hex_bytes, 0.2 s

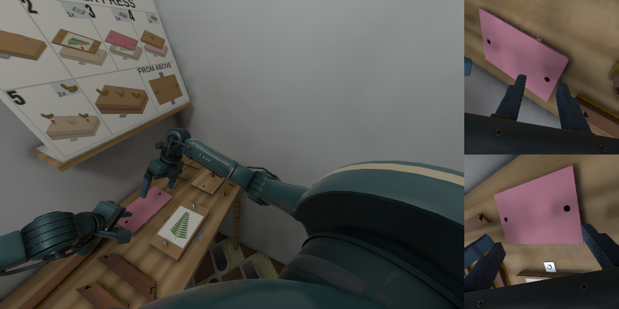R -264 436 362, -45 85 -28, 43 48 76, 100. L -334 449 246, -9 82 56, -43 47 -77, 40. Base. Camera 511, 0 61 79, 100 0 0

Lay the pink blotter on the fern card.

8627FC81F7F780C81817479080782D80981181BA37800800800
